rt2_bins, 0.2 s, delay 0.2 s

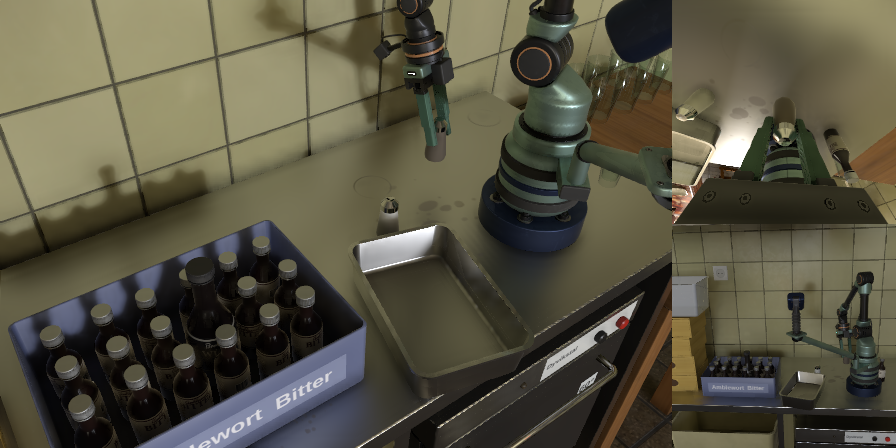R 174 -66 113, -26 10 -96, -50 -87 5, 32. Camera 170 902 705, 14 -75 -64, -98 -19 0

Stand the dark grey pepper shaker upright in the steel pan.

0 130 148 133 128 128 157 184
